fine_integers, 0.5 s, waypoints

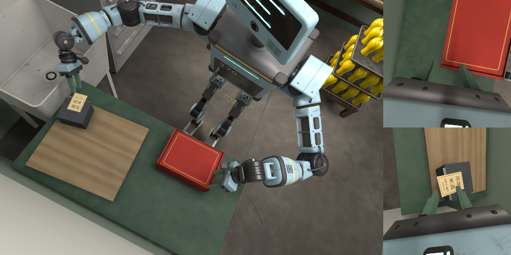R 566 -574 130, 43 44 -79, 76 30 58, 42. L 558 174 169, 29 -40 -87, -96 -13 -26, 62. Base. Camera 832 46 1137, -39 -8 -92, -55 82 17
56617,-57412,13044,15028,24175,9617,4199,55752,17440,16853,21555,-19997,7702,6190,0,0,0

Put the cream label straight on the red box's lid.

58078,-55870,10258,15031,24176,9618,4199,55750,17444,16842,21555,-19996,7700,6190,-2,-9,0
